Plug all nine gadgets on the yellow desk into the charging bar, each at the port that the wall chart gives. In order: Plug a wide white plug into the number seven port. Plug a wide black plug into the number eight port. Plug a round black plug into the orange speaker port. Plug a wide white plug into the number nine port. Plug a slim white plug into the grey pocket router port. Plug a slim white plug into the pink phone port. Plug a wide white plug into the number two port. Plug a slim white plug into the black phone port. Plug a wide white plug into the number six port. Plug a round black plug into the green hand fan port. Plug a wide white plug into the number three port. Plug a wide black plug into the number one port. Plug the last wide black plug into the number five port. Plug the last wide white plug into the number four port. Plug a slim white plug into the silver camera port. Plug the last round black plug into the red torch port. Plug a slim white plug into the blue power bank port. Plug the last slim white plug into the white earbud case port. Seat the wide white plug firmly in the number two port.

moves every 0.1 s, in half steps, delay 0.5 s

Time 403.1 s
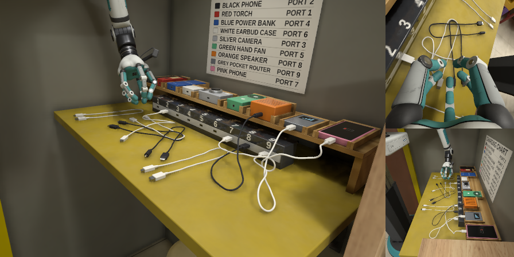C520 R460553466531577445406519474033t500476647i523493646m515520646r486519647l477492646e431415451

R497498494500538502500
R497498492500536502500
R499498492500536500500
R497498494500536500500
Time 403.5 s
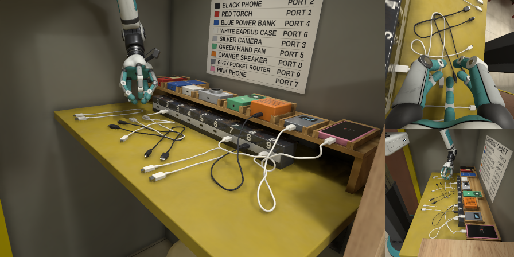C520 R459553465515577438402520500033t500476647i523493646m515520646r486519647l477492646e436418451

R497498494500536500500
R497498492500536500500
R497498492500538502500
R497498492500538502500
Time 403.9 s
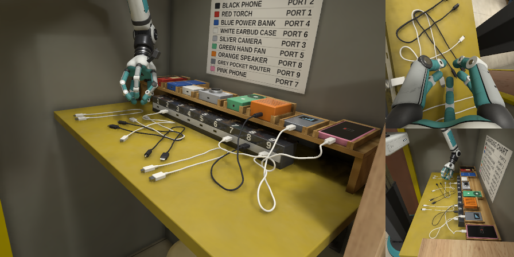C520 R458553464497577436406519528033t500476647i523493646m515520646r486519647l477492646e442420449

R499498492500536500500
R497498492500536500500
R495498491500536500500
R497498490500536500500
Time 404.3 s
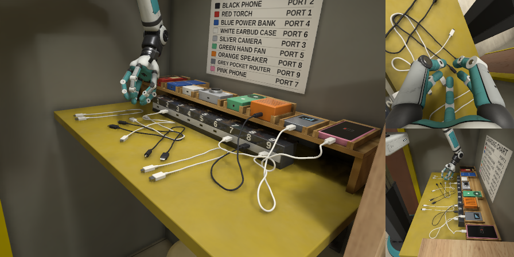C520 R456553463479577439418519553033t500476647i523493646m515520646r486519647l477492646e448421447

R497498492502536500500
R497498492502538500500
R497498492500538502500
R495498489500536502500
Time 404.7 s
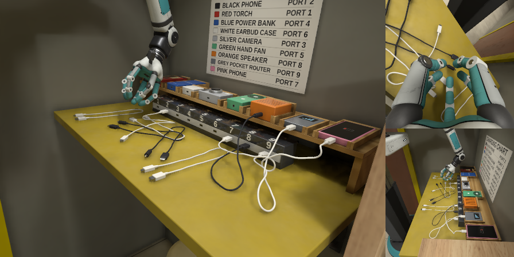C520 R455553462463576447436520574033t500476647i523493646m515520646r486519647l477492646e453420444

R495498489500536500500
R497500492500536500500
R497504492500536500500
R495506489500536500500
